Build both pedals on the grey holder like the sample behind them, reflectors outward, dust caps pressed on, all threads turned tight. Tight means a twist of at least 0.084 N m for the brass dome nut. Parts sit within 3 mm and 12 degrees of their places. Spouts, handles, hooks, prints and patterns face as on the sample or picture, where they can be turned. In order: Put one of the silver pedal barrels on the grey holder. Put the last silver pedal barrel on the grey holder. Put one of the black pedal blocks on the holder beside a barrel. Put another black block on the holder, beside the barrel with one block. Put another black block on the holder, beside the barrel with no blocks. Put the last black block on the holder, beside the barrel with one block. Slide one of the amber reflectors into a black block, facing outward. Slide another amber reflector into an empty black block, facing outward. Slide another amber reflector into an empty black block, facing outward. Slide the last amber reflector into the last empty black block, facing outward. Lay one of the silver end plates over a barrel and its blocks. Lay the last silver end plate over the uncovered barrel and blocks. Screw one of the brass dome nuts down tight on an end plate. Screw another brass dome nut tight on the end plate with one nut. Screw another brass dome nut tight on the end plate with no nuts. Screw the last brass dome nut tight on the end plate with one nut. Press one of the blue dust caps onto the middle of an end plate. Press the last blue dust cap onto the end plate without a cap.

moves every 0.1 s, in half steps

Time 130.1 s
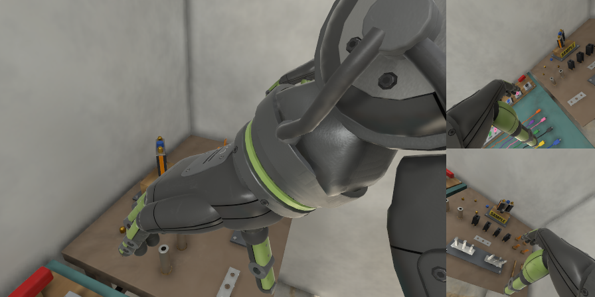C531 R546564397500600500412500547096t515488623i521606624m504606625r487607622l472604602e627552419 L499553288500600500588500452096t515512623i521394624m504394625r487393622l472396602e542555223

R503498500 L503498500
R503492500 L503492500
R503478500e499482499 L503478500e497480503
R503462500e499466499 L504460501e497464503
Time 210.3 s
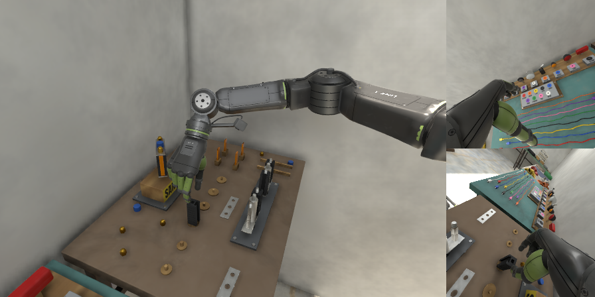C531 R485609371500600499464499407021t515521624i515572626m506543574r490540566l478539559e565548392 L467541207500600500599500484096t515512623i521394624m504394625r487393622l472396602e528543160

R500518500
R503506500
hold
hold
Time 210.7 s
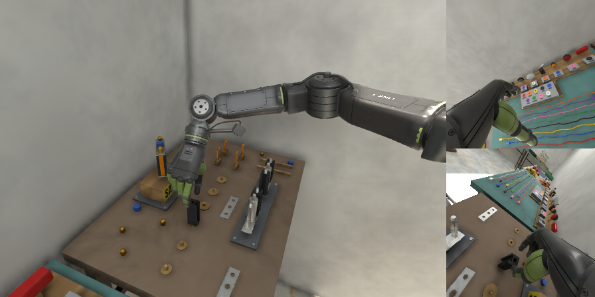C531 R485612371500600499464499407021t515521624i515572626m506543574r490540566l478539559e564550391 L467540207500600500599500484096t515512623i521394624m504394625r487393622l472396602e528543160

hold
R503508500
R501520501501502501500
R501528501
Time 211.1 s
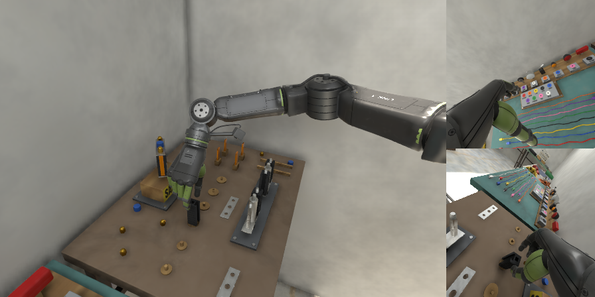C531 R485615371499600500463500407021t515521624i515572626m506543574r490540566l478539559e564551391 L467541207500600500599500484096t515512623i521394624m504394625r487393622l472396602e528543160

R503530500
R503524500
R501516499
R501506499
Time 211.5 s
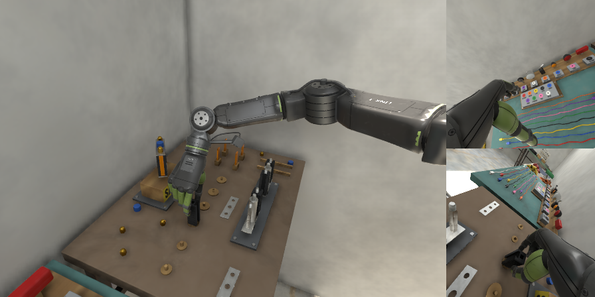C531 R485620371499600500463500407021t515521624i515572626m506543574r490540566l478539559e564553391 L467541207500600500599500484096t515512623i521394624m504394625r487393622l472396602e528543160

hold
hold
Rt500505500i500495500
hold
Rt500505500i500495500
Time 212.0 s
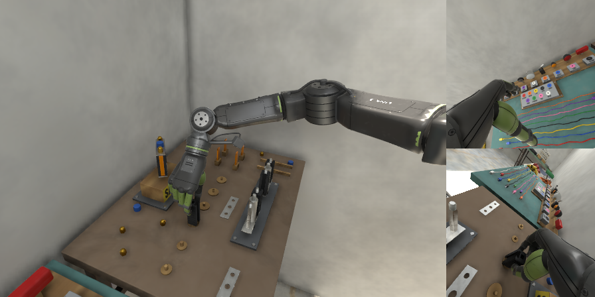C531 R485620371499600500463500407015t515526624i515568626m506543574r490540566l478539559e564554391 L467541207500600500599500484096t515512623i521394624m504394625r487393622l472396602e528543160

Rt500504500i500494500
Rt500504500
Rt500504500i500494500
Rt500503499i500496499
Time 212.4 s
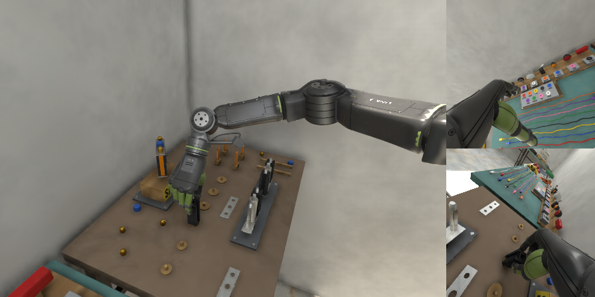C531 R485620371499600500463500407010t515528625i515564626m506543574r490540566l478539559e564554391 L467541207500600500599500484096t515512623i521394624m504394625r487393622l472396602e528543160

Rt501511497i502489496m500500498r500500498l501500499
Rt502518494i503482493m500500497r500500497l501500497
Rt502520493i503481493m500500497r500500497
R501496499m500500497r500500497l501500497
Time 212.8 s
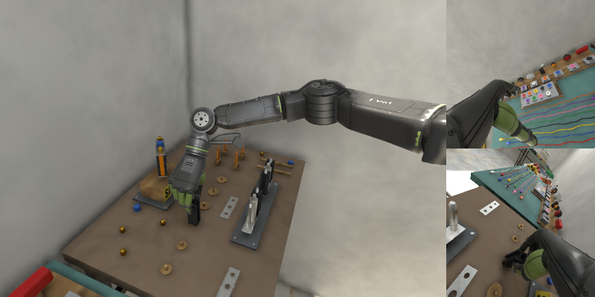C531 R485620371499600500463500407008t515529624i516563625m507543571r490540563l479540557e564554391 L467541207500600500599500484096t515512623i521394624m504394625r487393622l472396602e528543160

R501484499m500500497r500500497
R501468499500502500500m500500497r500500497l500500498
R504456498500516500500m500500497r500500497l500500498e519474512
R506452497500530500500e532470519
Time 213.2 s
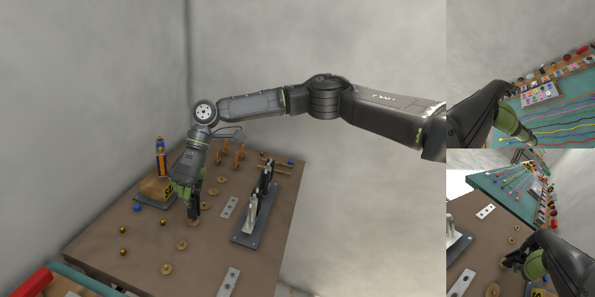C531 R485614371500600500456500410008t515529624i515563625m507543567r490540560l479540554e566551392 L467541207500600500599500484096t515512623i521394624m504394625r487393622l472396602e528543160

R508452497500536500500t501519494m500500497r500501497l500501498e539472520
R511452497499538501500e542474520
R514454497499538501500
R517456494500538500500m500501498r500501499l500501499
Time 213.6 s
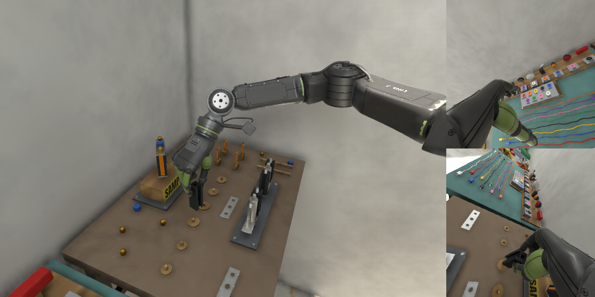C531 R488604371499600500433500426008t515529624i515563625m507543564r490541557l479541552e575545397 L467541207500600500599500484096t515512623i521394624m504394625r487393622l472396602e528543160

R521458492499538499500
R525458491499538499500
R528462491500538500500m500501499r499501499
R529464489500540500500
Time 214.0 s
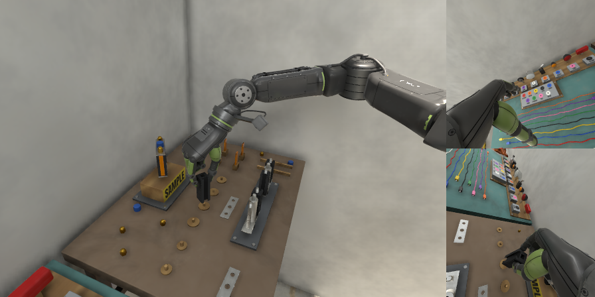C531 R493596369499600500415500448009t515529624i515563625m507545563r490542556l478541551e585541400 L467541207500600500599500484096t515512623i521394624m504394625r487393622l472396602e528543160

R532466489500540500500
R535468489500538500500
R538472486499538499500
R538476486499538499500
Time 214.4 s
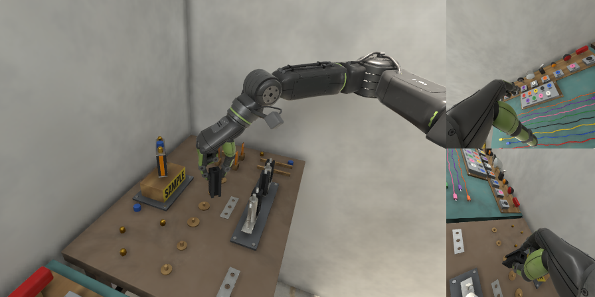C531 R500590367500600500403500474009t515529624i515563625m507545562r490542556l478541551e594540401 L467541207500600500599500484096t515512623i521394624m504394625r487393622l472396602e528543160

R539478488500540500500
R541480486500540500500
R542480485500538500500
R543484486499538499500
